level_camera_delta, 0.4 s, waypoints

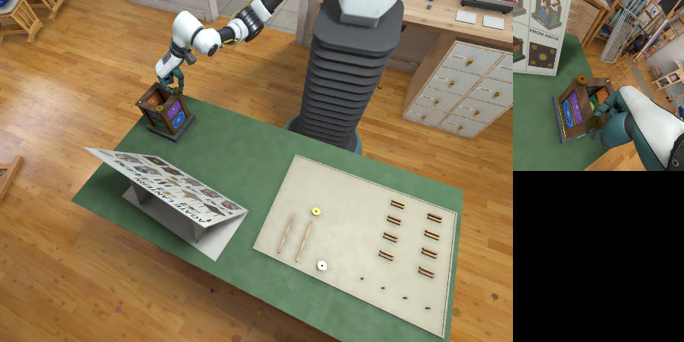R -318 651 688, 0 100 2, -95 0 -31, 10, tips 12 30 125, 17 63 126, 7 45 69, -10 42 62, -21 40 56. Base. Camera 823, -3 88 47, 100 4 0

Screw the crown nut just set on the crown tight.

R500500500499500501506t505496500i497506500m500500498r500500500l500500500 B500500500
